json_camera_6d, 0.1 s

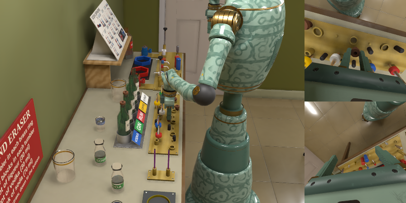R 368 -450 2237, 0 87 49, -41 45 -80, 110. L 84 71 1813, -1 87 49, -7 49 -87, 24. Base. Camera 1011, 1 -87 -50
{"right": {"position": [0.368, -0.450, 2.237], "rotation": [0.912, 0.201, -0.356, -0.409, 0.447, -0.796], "gripper": 0.110}, "left": {"position": [0.084, 0.071, 1.813], "rotation": [0.997, 0.043, -0.059, -0.072, 0.492, -0.868], "gripper": 0.024}, "base": [0.000, 0.000, 0.000]}

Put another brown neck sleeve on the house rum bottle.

{"right": {"position": [0.368, -0.450, 2.237], "rotation": [0.913, 0.201, -0.356, -0.409, 0.447, -0.796], "gripper": 0.110}, "left": {"position": [0.073, 0.034, 1.795], "rotation": [0.997, 0.042, -0.059, -0.072, 0.492, -0.868], "gripper": 0.021}, "base": [0.000, 0.000, 0.000]}
